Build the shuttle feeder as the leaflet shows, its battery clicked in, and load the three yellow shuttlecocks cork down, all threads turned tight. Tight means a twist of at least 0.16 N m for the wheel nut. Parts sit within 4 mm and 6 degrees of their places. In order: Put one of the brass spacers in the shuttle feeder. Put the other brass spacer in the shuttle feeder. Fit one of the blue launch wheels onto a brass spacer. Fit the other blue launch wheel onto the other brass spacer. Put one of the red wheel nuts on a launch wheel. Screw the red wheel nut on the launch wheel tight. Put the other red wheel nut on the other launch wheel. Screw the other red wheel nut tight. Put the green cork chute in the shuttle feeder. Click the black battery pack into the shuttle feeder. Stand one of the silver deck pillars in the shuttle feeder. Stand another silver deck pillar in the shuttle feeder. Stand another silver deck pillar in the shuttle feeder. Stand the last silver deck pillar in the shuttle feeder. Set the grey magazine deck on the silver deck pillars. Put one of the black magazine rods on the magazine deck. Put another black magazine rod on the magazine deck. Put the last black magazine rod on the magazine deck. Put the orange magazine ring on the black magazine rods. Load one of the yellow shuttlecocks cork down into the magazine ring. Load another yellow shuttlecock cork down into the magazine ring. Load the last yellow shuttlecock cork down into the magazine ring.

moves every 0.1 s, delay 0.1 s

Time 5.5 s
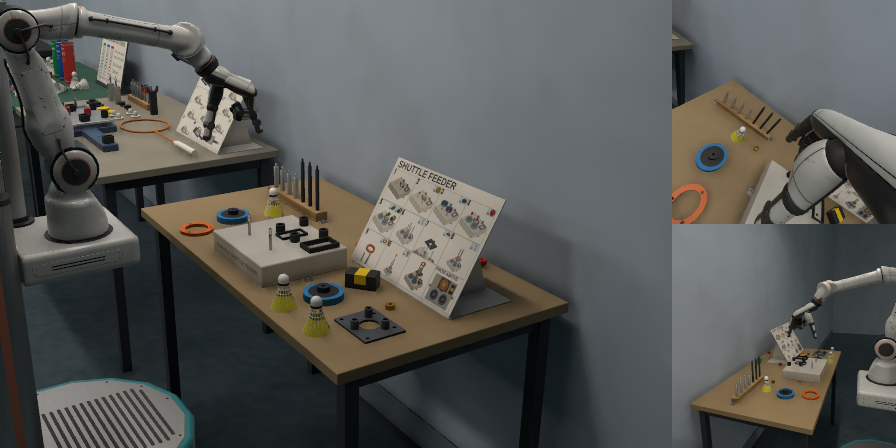C520 R432639817500600500585500553092t522488676i522640678m509562606r486557594l470555585e315562749

R515508511500494500500t500513500i500489500
R520521515500491500500t499512500i499488500
R523533517500490500500t499512500i499488500
R524541518501489500500t500513500i500489500
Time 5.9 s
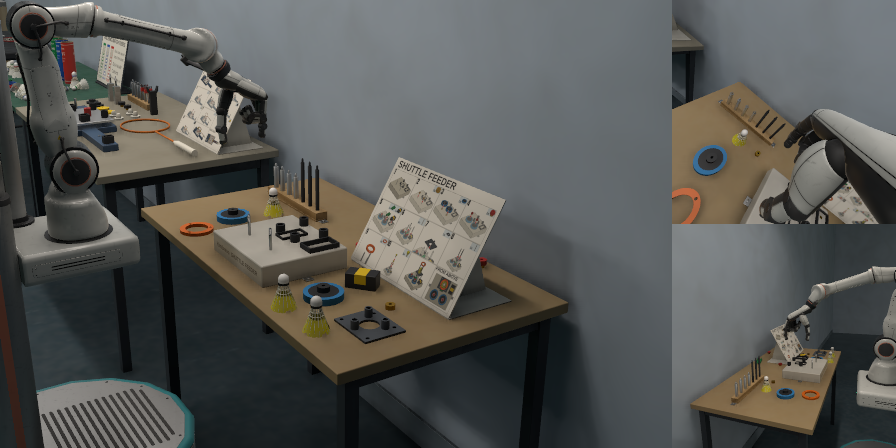C520 R440647824499600499577501563064t521507677i521622678m509562606r486557594l470555585e328559755

R523544517501489499500t500512500i500489495
R522543516501490499500t501510499i500488488
R521543516501490499500t500509494i501488481
R522544516502490499500t500510486i502489484
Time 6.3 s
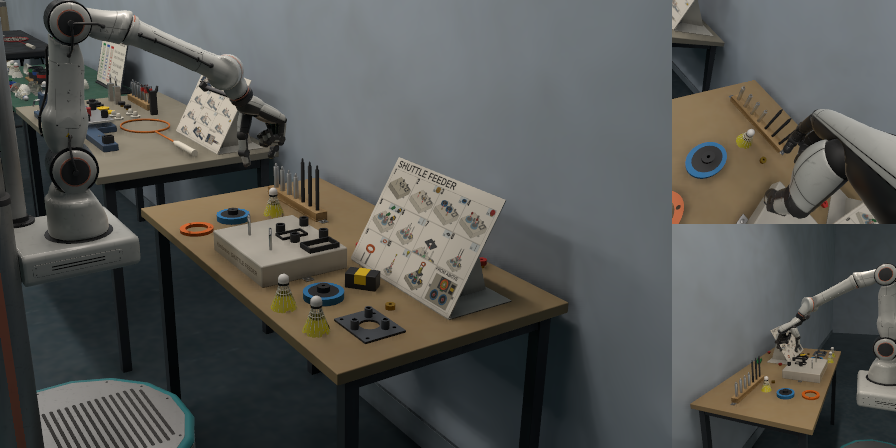C520 R450666831499600498566502575041t522521675i522605666m509562606r486557594l470555585e347560764

R522545517502489499500t501508484i503491491
R521544516501489499500t500503492i501497497
R520544516501490499500t501505491i500497499
R520544515502490498500t501505494
